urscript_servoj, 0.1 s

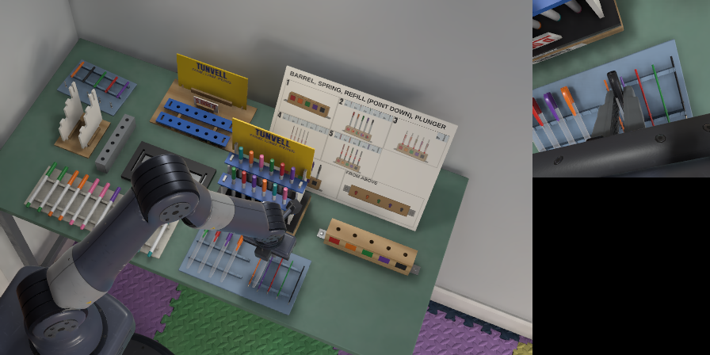R joints 42 48 91 13 34 129, 436 -302 68, 19 -1 -98, -2 -100 0, 9. Torso joints 517. Base. Camera -286 -540 1689, 48 17 -86, 41 -91 4
servoj([0.7339, 0.8315, 1.5867, 0.2200, 0.5874, 2.2547])
rq_move(235)
set_torso([0.517])
set_base([0.000, 0.000, 0.0000])

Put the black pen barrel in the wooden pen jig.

servoj([0.8751, 0.8306, 1.5417, 0.5361, 0.5582, 1.9045])
rq_move(254)
set_base([0.000, 0.000, 0.0001])
